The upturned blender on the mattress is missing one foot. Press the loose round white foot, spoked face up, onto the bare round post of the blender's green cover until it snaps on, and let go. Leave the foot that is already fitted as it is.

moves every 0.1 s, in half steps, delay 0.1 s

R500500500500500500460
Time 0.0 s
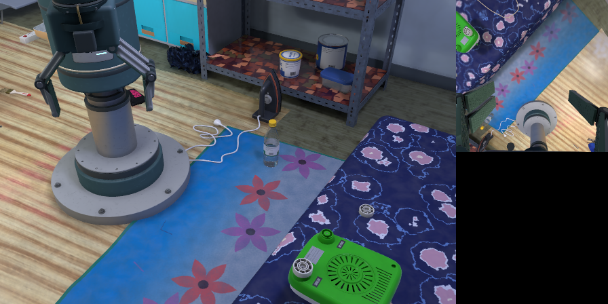C537 R438619443500600500402500482164e408431541

R509506503500500500460
R524514507500500500460
R544528512
R562540517
R576550519501500499460
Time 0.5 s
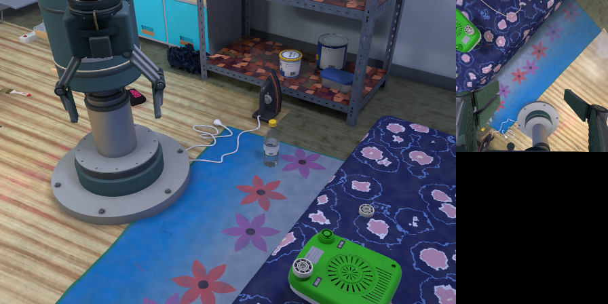C537 R445624445499600500402499482138e411433539

R582552522501500499460
R586554523501500499460
R586554523
R586554523
R586554523
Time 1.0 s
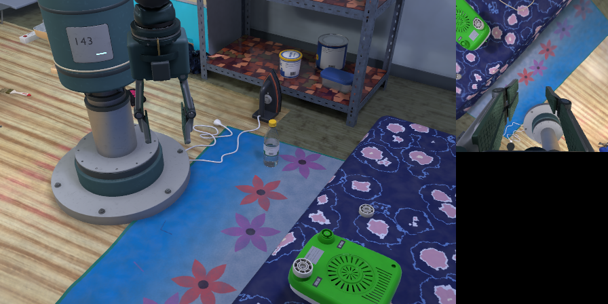C537 R468639451499600499402499482068e427441531

R586554523
R585554522
R585554522
R585554522
R586554523
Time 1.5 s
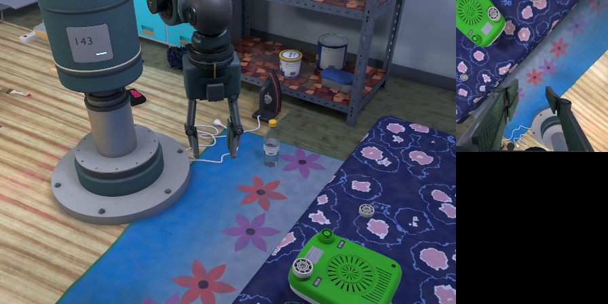C537 R493654458499600500402499482068e445453526

R588556522
R588556522
R585554522
R585554522
R586554523
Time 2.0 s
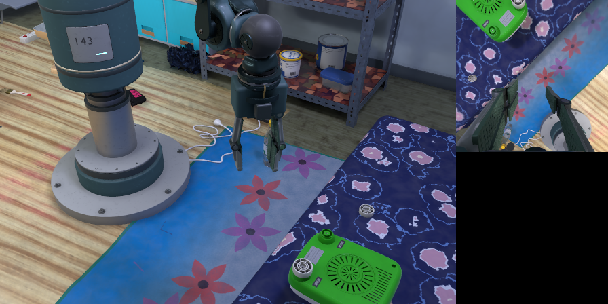C537 R517670464499600500402499482068e463467523

R586554523
R585554522
R585556522
R586554523
R588554522
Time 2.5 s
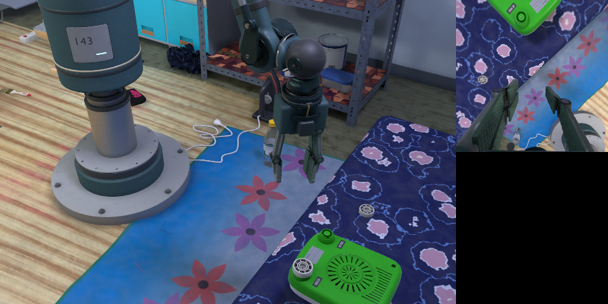C537 R541686471499600500402499482068e480483524

R585554522
R585554522
R585554522
R586554523
R588554522
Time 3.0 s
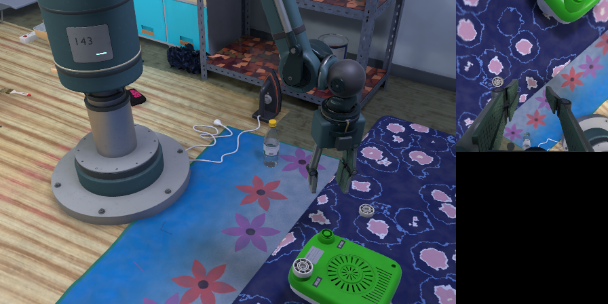C537 R565701478498600500402498482068e496501528

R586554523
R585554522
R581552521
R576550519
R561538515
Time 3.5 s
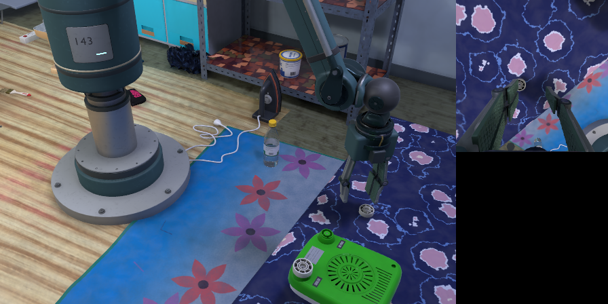C537 R588716484498600500402498482068e508521533

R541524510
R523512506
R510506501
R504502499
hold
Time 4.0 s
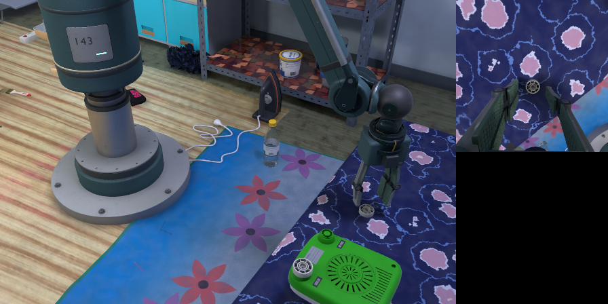C537 R597721487499600500402499482068e512530536

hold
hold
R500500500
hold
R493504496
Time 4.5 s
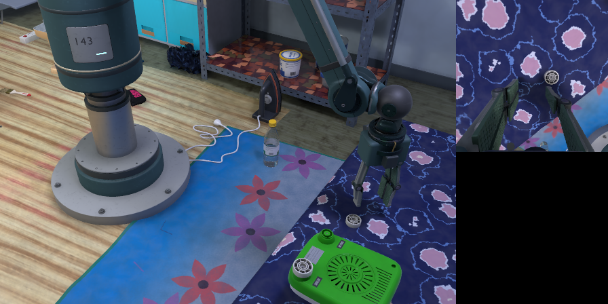C537 R597721487500600500402500482068e512530536

R483508489
R480522486
R483538489
R490542493
R494532497
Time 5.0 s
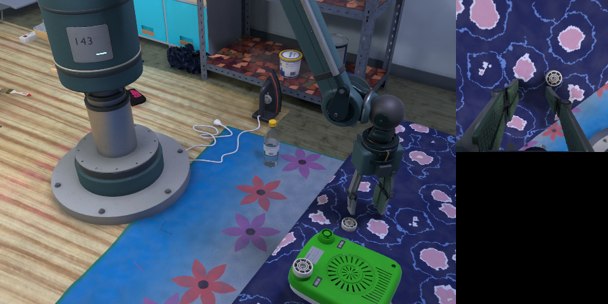C537 R593728484500600500402500482068e512533533

R497520500
hold
hold
hold
hold
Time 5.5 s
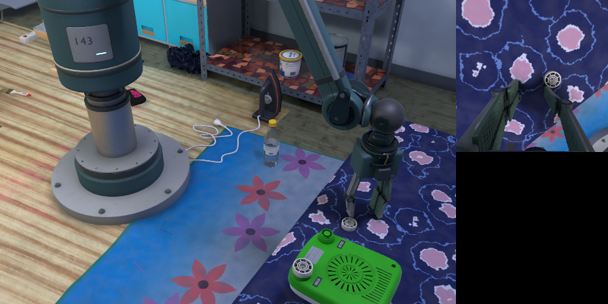C537 R592729484498600499402497482068e512536534

R503504500
R503492500
R503472500
R501456499
R500462500
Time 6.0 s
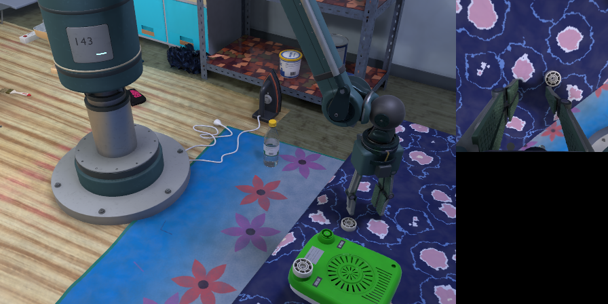C537 R592725484499600500402499482068e512534533

R500478500
R500488500
R500492500
hold
R500498500
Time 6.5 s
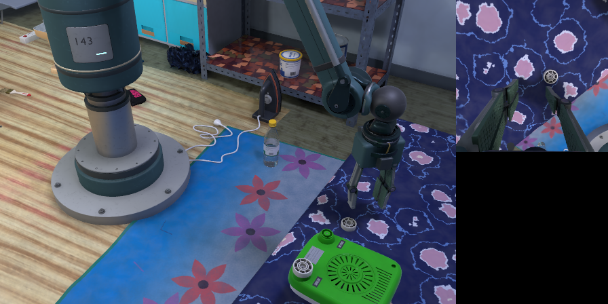C537 R592720484500600500402500482068e510528534

hold
hold
hold
R490502490
R477504480
R462504468
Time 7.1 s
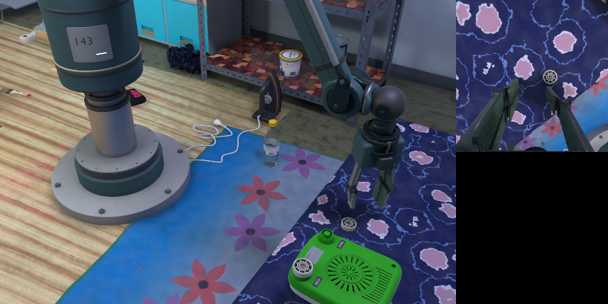C537 R591720483500600500402500482068e510527533

R453504459
R463504466
R477504480
R487502490
R494500494
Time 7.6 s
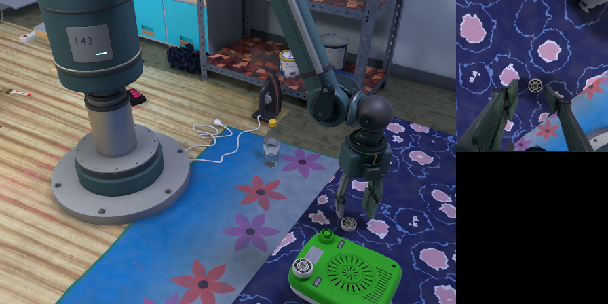C537 R582721474501600501402501482068e506527527

hold
R499502499
R500502500
hold
hold
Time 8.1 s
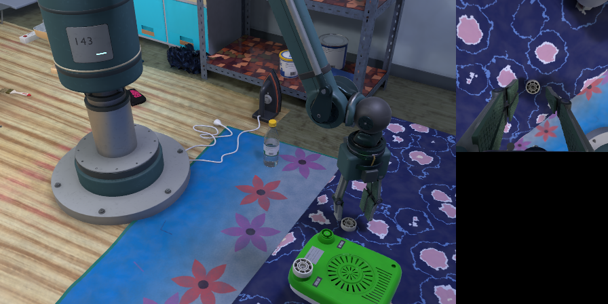C537 R581721474500600500402500482068e505527526

hold
R500510500
R497522500
R497534500
R497538500
R497534500
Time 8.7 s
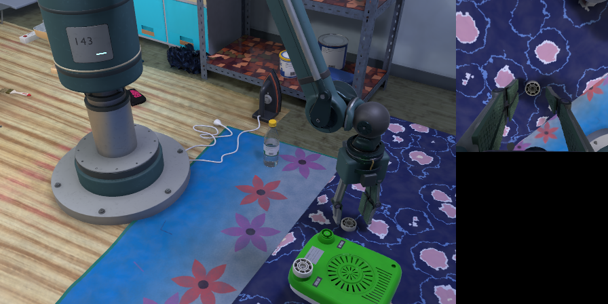C537 R581726474500600500402500482068e506531526

R497522500
R499512501
R500504500
hold
hold
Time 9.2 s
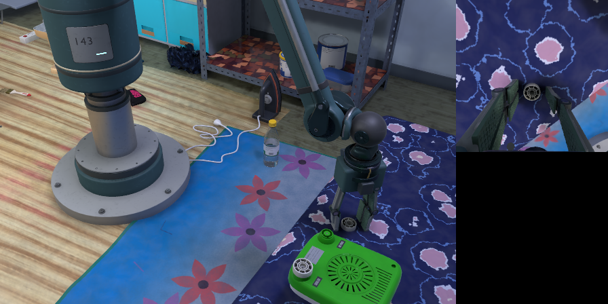C537 R580731474500600500402500482068e507535525

R500500500500500500460
R500500500500500500460
R500500500500500500460
hold
R500500500500500500460
R500500500500500500461
hold
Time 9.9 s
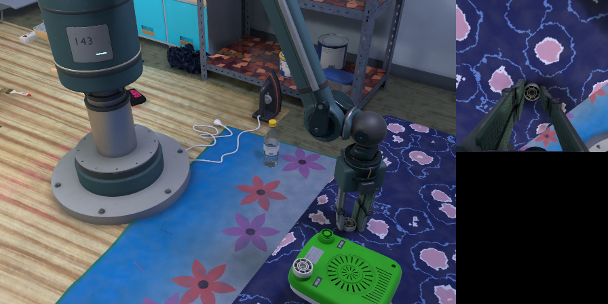C537 R580731474500600500402500482039e507535525

hold
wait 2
R500486500
R499466499
R494442494
R487424487
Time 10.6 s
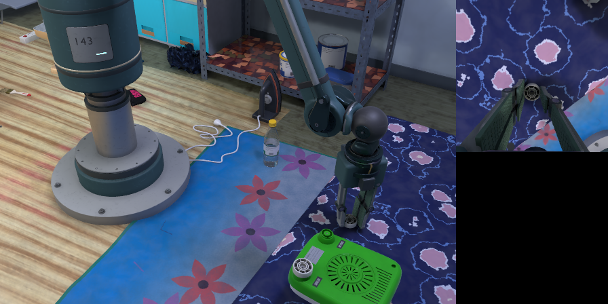C537 R580726473500600500402500482039e506532526

R477416475503500500500
R469416466504500501500
R463418461504500501500
R463418458504500501500
R462418456504500501500
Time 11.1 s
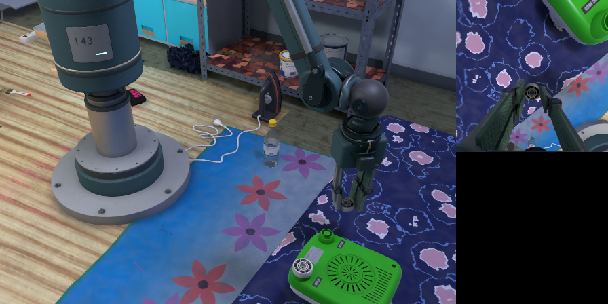C537 R572703465500600503402500482039e498513523

R460420458504500501500
R459420456504500501500
R459426454506500503500
R452450447504500504500
R450478445503500503500
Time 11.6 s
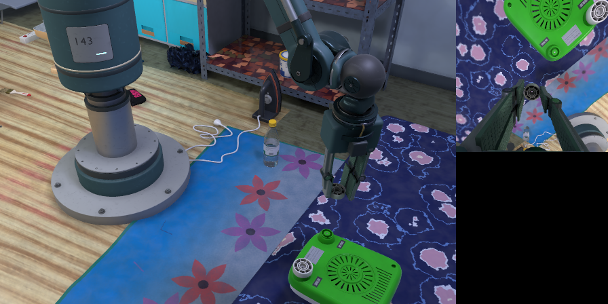C537 R561681453498600508402500482039e486496519

R460496455501500501500
R474504472501500501500
R487506487
R497504497
hold
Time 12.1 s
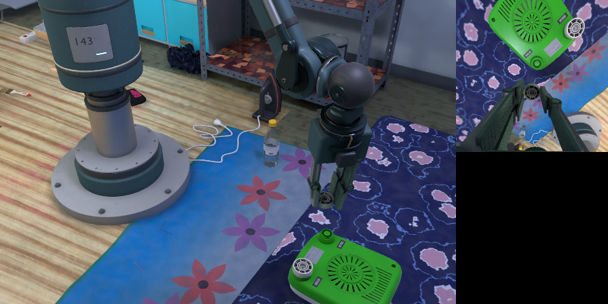C537 R553681444498599510402500482039e480496514

hold
R500500500
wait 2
R499502490
R500504480
R500508469
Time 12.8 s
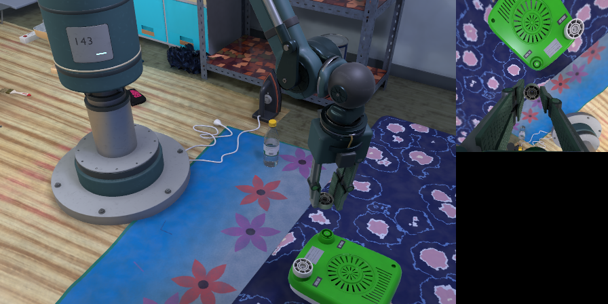C537 R553681444497599510402499482039e480497513

R500510460
R498512453
R500512452
R501512462
R501510470
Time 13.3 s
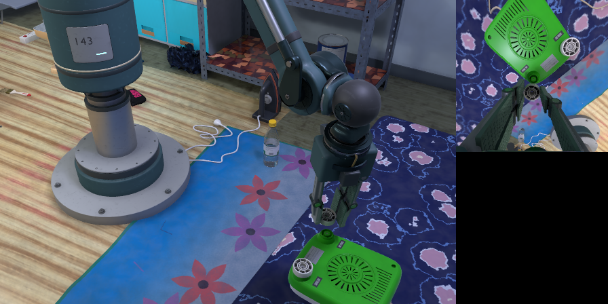C537 R553684432497599511402499482039e479504508

R500512480
R499514487
R499514493
R500514497
R500510500
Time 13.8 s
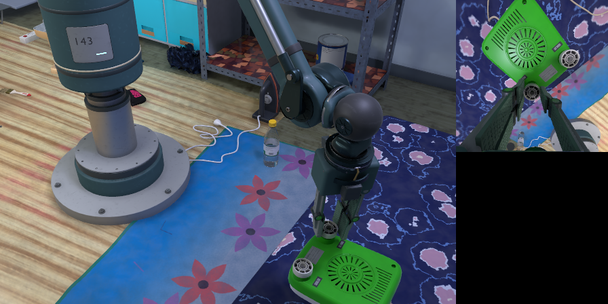C537 R553687427497599510402499482039e479509506

R500506500
hold
R500502503
R499502504
R499502504
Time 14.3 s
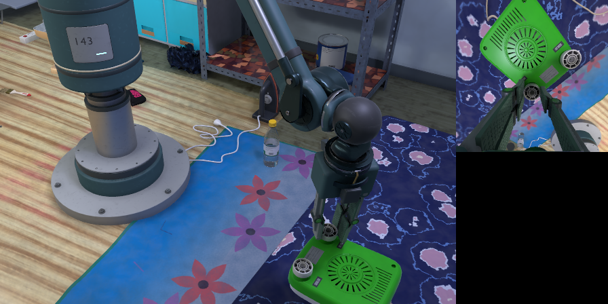C537 R553689427497599510402499482039e480510505

R500500503497500500500
R500500503493500499500
R499502501491500497500
R500502500491500497500
R501502501491500497500
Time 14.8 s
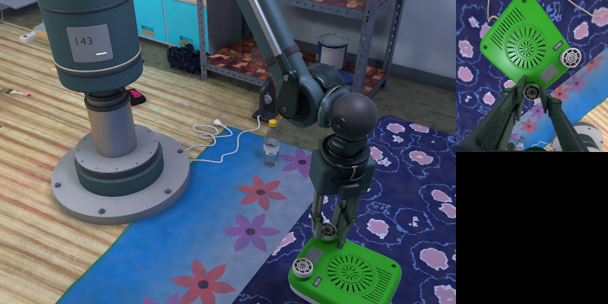C537 R553689428499600506402500482039e480508507

R501502501491500497500
hold
hold
R500506500
R500512500
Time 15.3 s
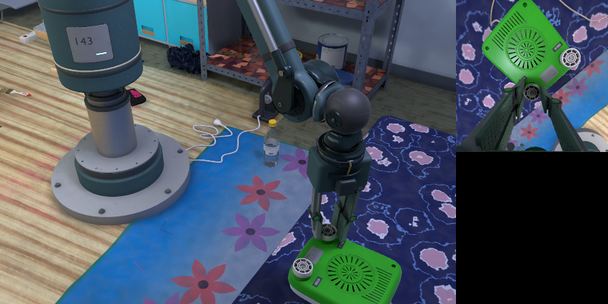C537 R553690428500600500402500482039e480505508

R500516500
R501518499
R501520499499500501500
R501520499
hold
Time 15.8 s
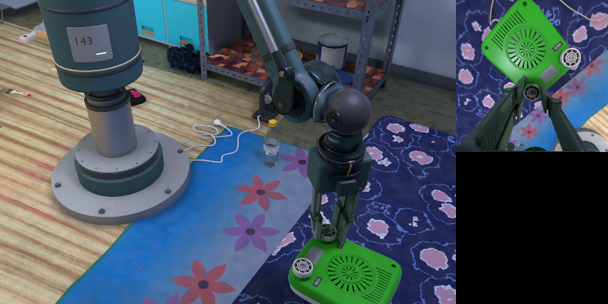C537 R553690429500600500402500482039e480506508

hold
R501514499
R501508499
R501504499
R500500500
R500498500
